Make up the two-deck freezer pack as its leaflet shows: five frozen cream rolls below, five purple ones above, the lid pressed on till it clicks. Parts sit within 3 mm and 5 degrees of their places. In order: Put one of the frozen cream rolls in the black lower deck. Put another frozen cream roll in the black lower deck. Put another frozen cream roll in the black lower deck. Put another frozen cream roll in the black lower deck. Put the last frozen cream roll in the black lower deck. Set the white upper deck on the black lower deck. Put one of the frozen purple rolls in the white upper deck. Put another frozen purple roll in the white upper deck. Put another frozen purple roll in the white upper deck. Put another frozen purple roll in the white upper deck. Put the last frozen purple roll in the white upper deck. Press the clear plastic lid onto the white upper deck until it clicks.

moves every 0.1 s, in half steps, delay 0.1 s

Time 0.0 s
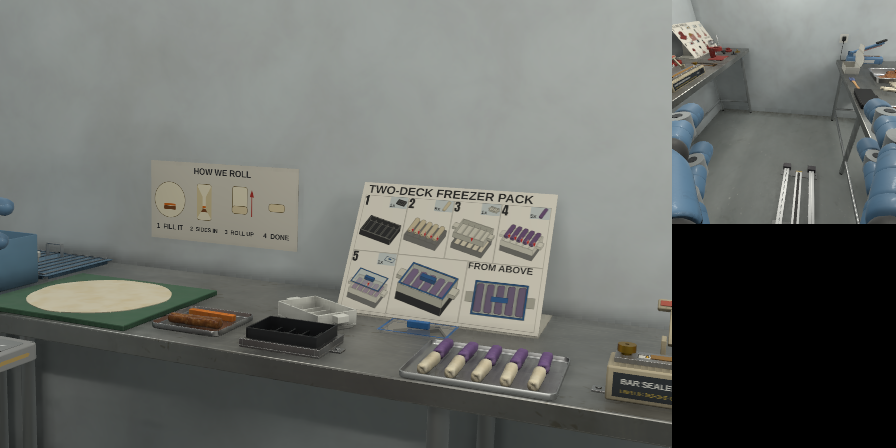C508 R409531444595519477476499403126t518426647i518574647m482574647r482426647e351437505

hold
B500497500
B500490500
B500480500
B500469500
B500458500
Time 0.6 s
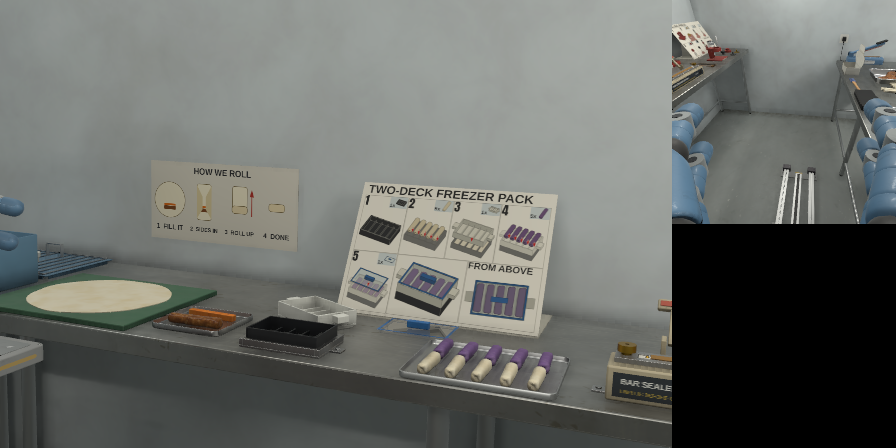C508 R414531442595519477477499403126t518426647i518574647m482574647r482426647e354437504

B501449500
B501442501
B500436501
B500431500
B501428500
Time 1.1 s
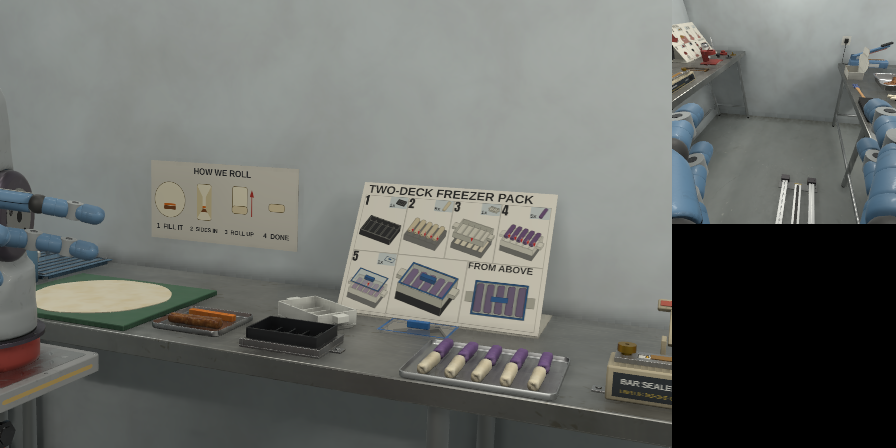C508 R436531433595519477477499403126t518426647i518574647m482574647r482426647e378437494

B501426500
B500426501
B500428500
B500431500
B501436500
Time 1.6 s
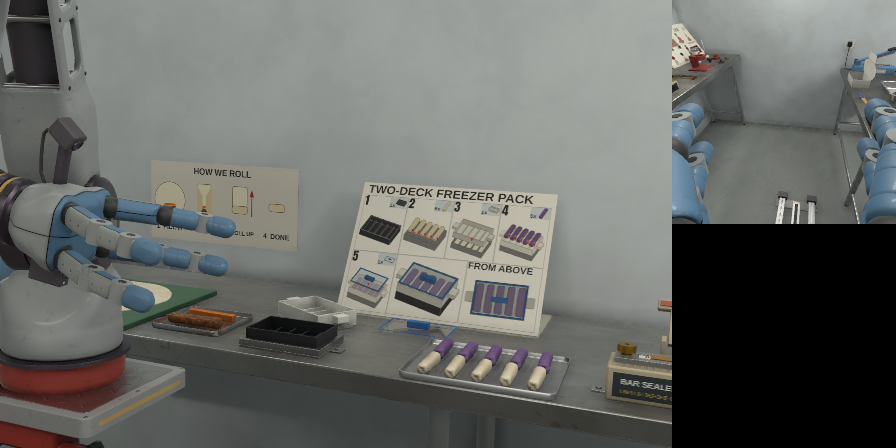C508 R473531417595519477477499403126t518426647i518574647m482574647r482426647e412437480

B501442501
B500450501
B499458500
B500468500
B501478500
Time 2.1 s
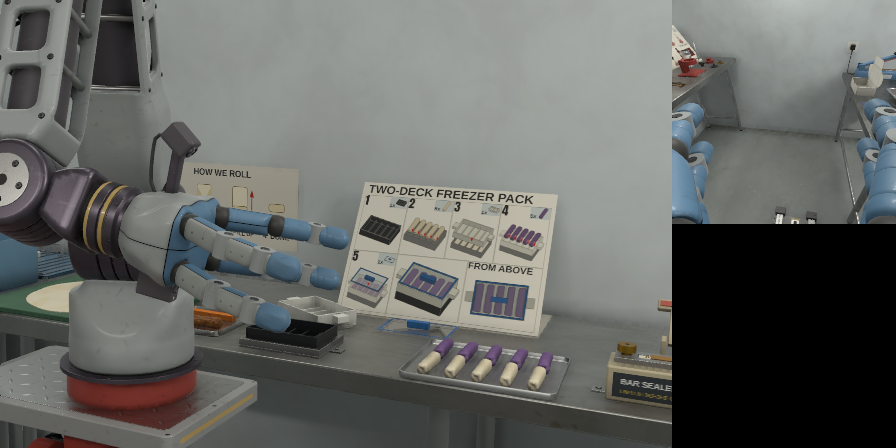C508 R498531407595520477477499403126t518426647i518574647m482574647r482426647e437437469

B500489500
hold
hold
hold
hold
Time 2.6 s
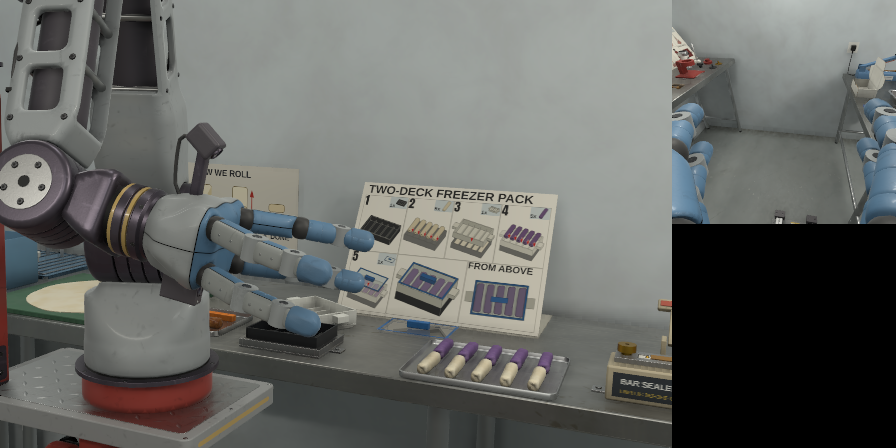C508 R501531406595519477477499403126t518426647i518574647m482574647r482426647e443437467

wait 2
R502500501
R505500503502498501500
R511502509502496501500
R516502513503494502500
R522504517503492502500
R526502519505490503500
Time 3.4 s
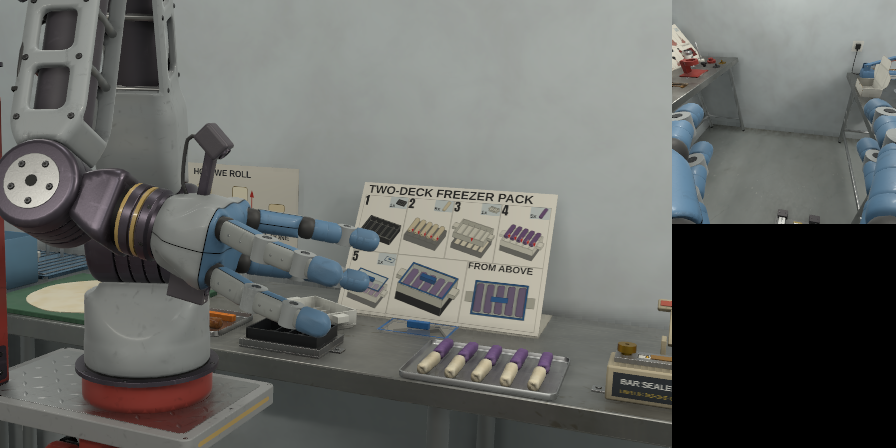C508 R503531407596520479479500402126t518426647i518574647m482574647r482426647e443437467

R531504525507488504500
R535504530508486505500
R539506535508484505500
R540506541508484505500
R542506545509482508500
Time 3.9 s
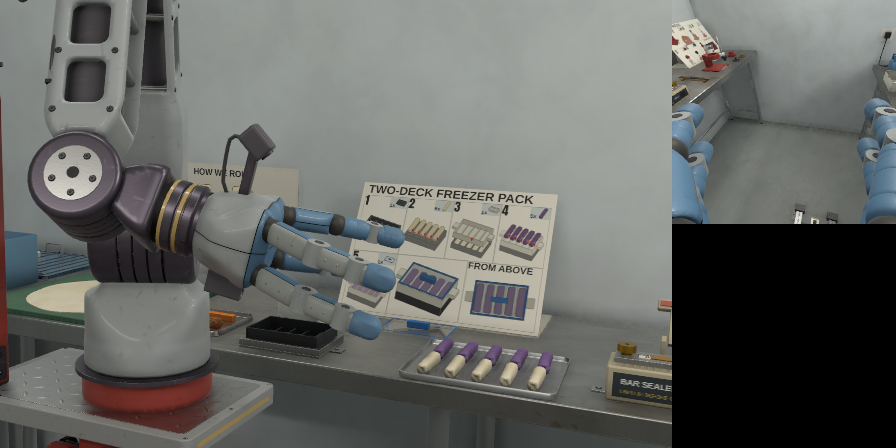C508 R511533414596525491490506401126t518426647i518574647m482574647r482426647e446436469

R545506551508480510500
R548508555510478511500
R546510561510478511500
R547508564511478512500
R545508570510476514500
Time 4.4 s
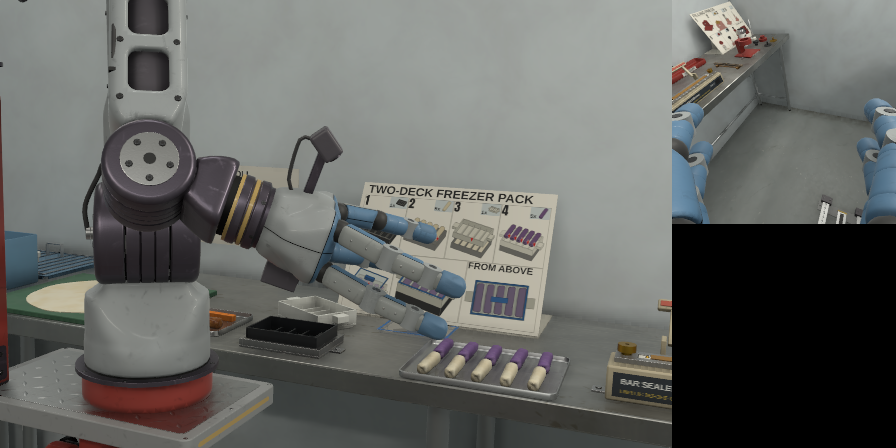C508 R523535428594533510506513401126t518426647i518574647m482574647r482426647e450436473

R546510576509474515500
R544510579506474516500
R540510581505476518500
R536510583505476518500
R534510587504474519500
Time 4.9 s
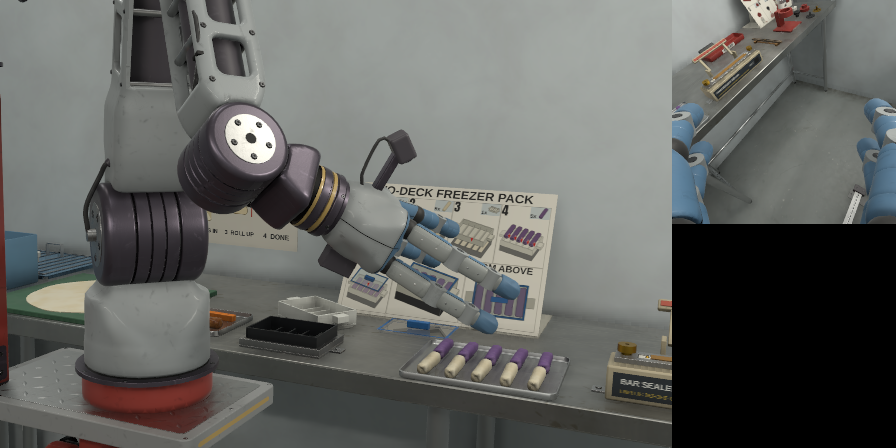C508 R534538447584544531524522405126t518426647i518574647m482574647r482426647e454435478

R532510590504474519500
R528510592501474520500
R522510594500474519500
R518508593497474519500
R512506594497476519500
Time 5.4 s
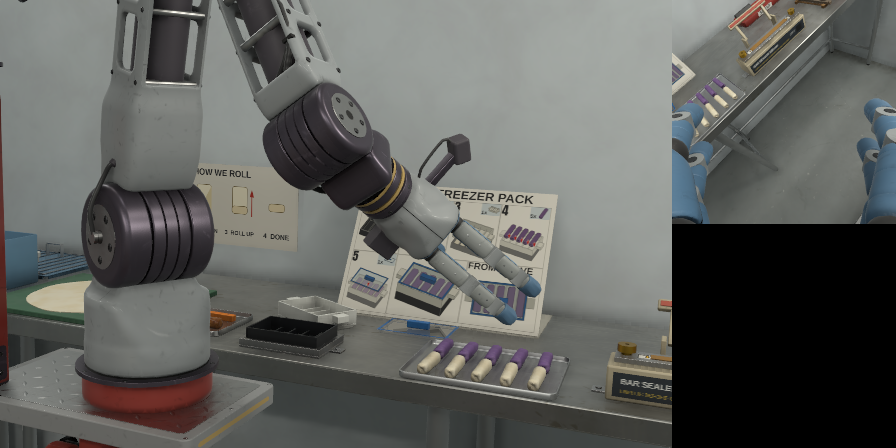C508 R540541471567556549540529413126t518426647i518574647m482574647r482426647e456434485

R511506593494478520500
R508506594493478517500
R505506591492478516500
R500504591490478515500
R497500589487478513500
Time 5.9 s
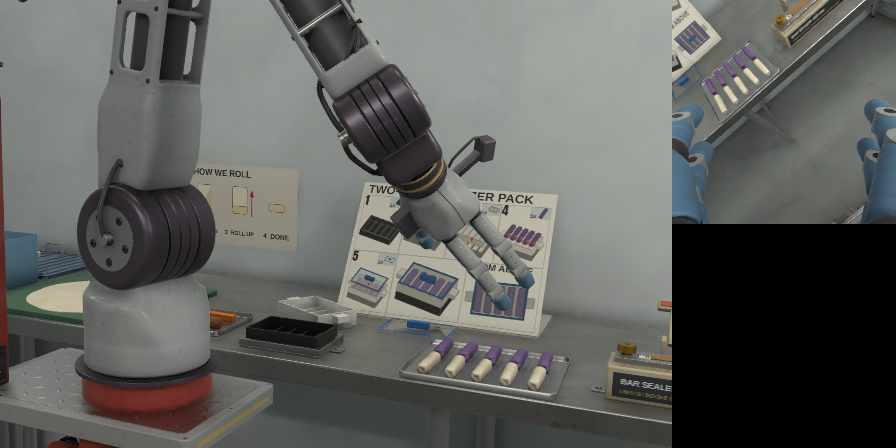C508 R542543492548567556550532419126t518426647i518574647m482574647r482426647e455433492

R494500589488480511500
R492498588487480508500
R491496587488482507500
R487494585488482504500
R486494584488484504500
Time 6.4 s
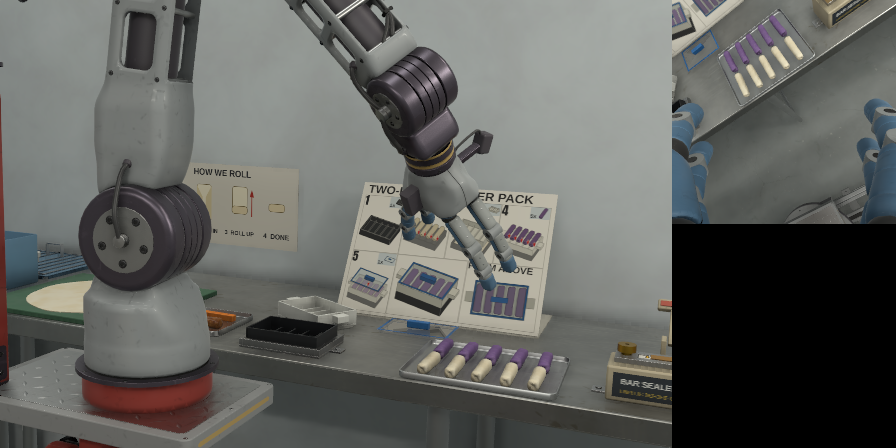C508 R540543517530578555562528427126t518426647i518574647m482574647r482426647e451432497

R485492581487484501500
R483490580488484500500
R479488579491484496500
R477484578492486495500
R476482577492486495500
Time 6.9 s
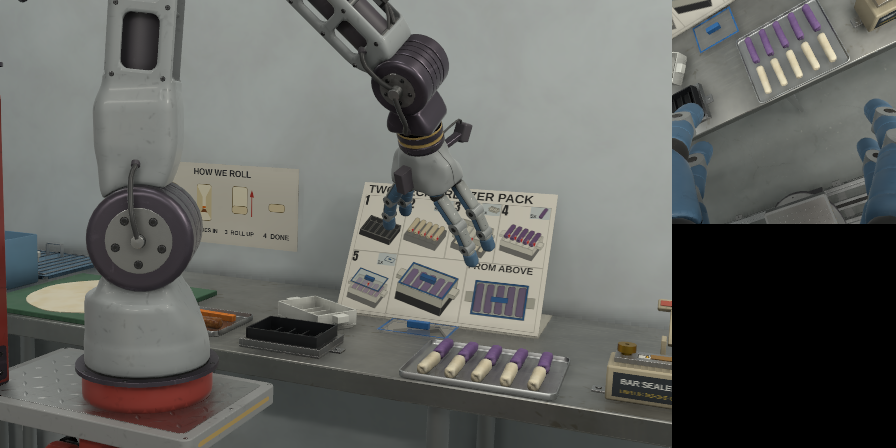C508 R536541537522584549572520433126t518426647i518574647m482574647r482426647e446432499

R477482576493486496500
R473482573494486494500
R472482572497488491500
R468480570498488492500
R468480567500488493500
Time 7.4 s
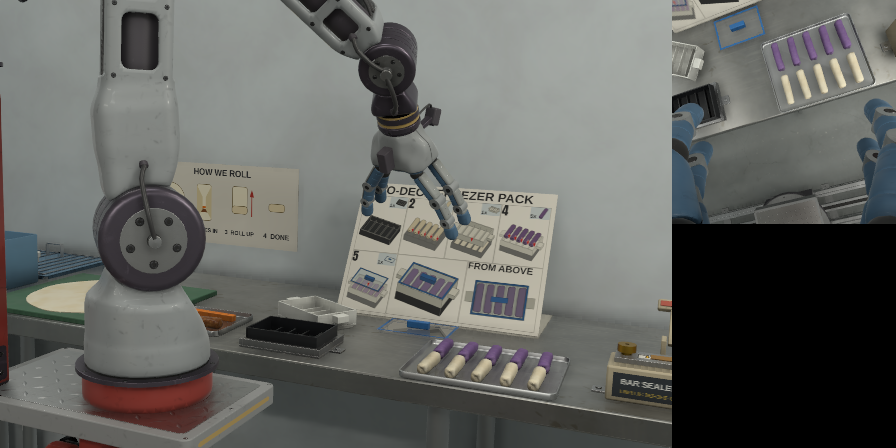C508 R530537554521586546579513440126t518426647i518574647m482574647r482426647e442432498

R467478565501488491500
R467478562501490491500
R463478560503490492500
R464478555503490492500
R464478551504490493500
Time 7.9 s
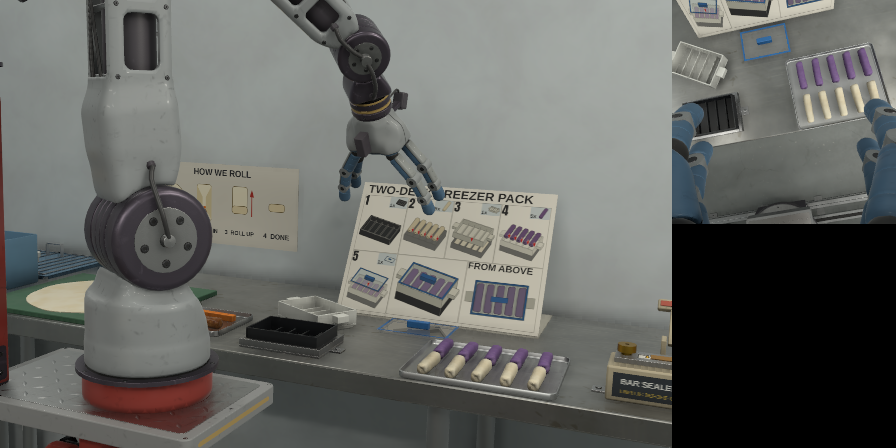C508 R521532572523585548586505448126t518426647i518574647m482574647r482426647e439432495

R465478549504492493500
R466480545503492495500
R468482541503492495500
R470484535505492496500
R472484532505492496500
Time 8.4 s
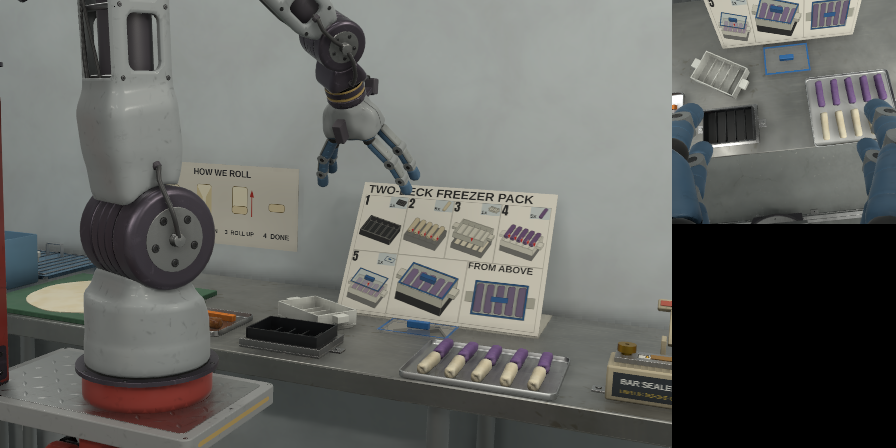C508 R513527583525583551589502454126t518426647i518574647m482574647r482426647e437433492

R474486528505494496500
R476488525504496498500
R480488520504496498500
R485490516504496498500
R487494513
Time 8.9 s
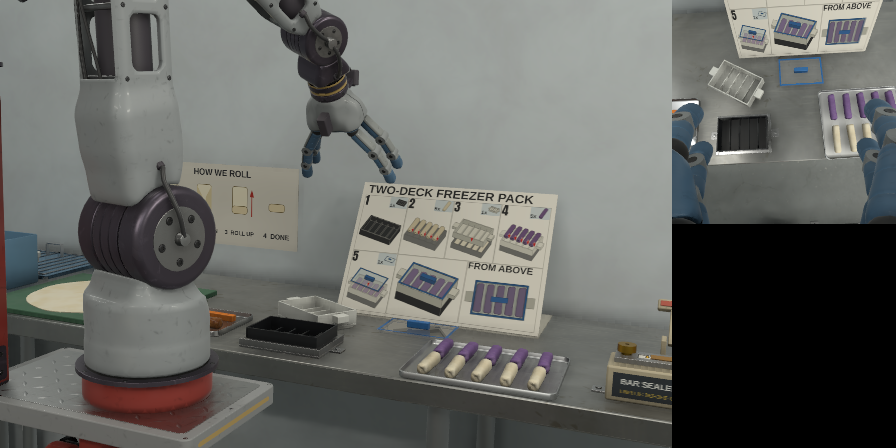C508 R506523591524580555591500459126t518426647i518574647m482574647r482426647e437433490

R490496508
R495498504500498500500
R499498502
hold
hold
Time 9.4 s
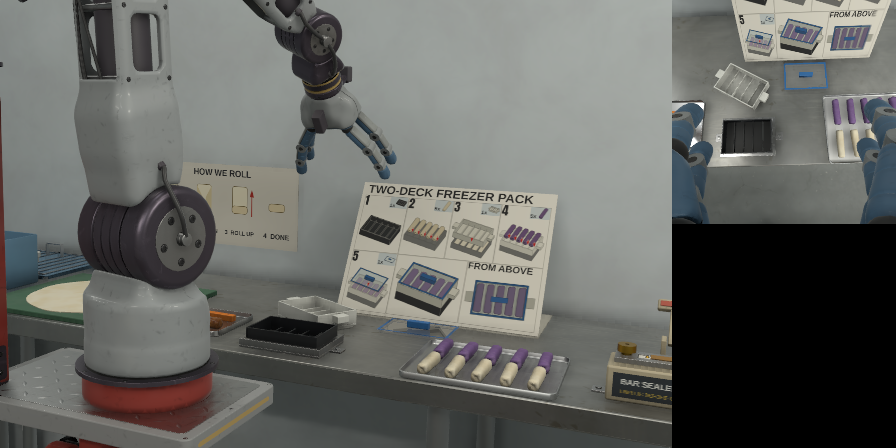C508 R504522593524579556592500461126t518426647i518574647m482574647r482426647e437433489

hold
R511502498t500502500i500498500m500498500r500502500
R524504492t500506500i500494500m500494500r500506500
R549508484499500497500t500509500i500491500m500491500r500509500
R569510478496500495500t500510500i500490500m500490500r500510500
R590514475494500494500t500509500i500490500m500490500r500510500
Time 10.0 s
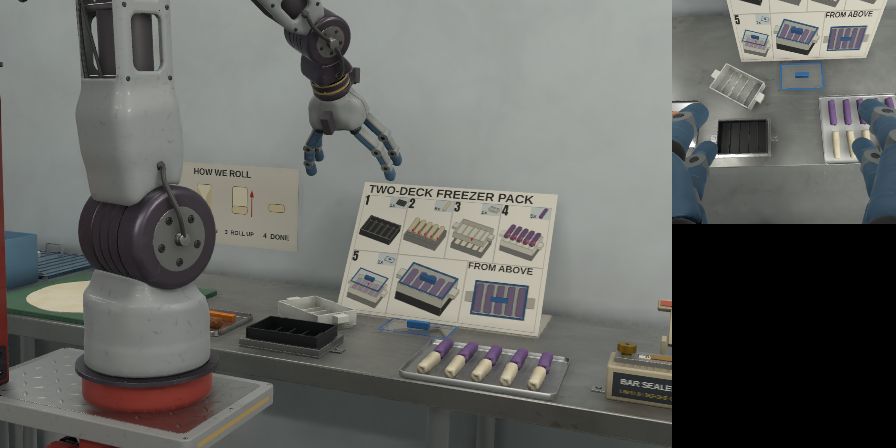C508 R509523591524579556592499461119t518432647i518568647m482568647r482432647e437433492

R600514472494502494500t500507500i500490500m500490500r500510500
R598514471494502494500t500506500i500489500m500489500r500511500
R590512473493500493500t500505500i500489500m500489500r500511500
R575512477494500494500t500506500i500489500m500489500r500511500
R560508482t500507500i500489500m500489500r500511500
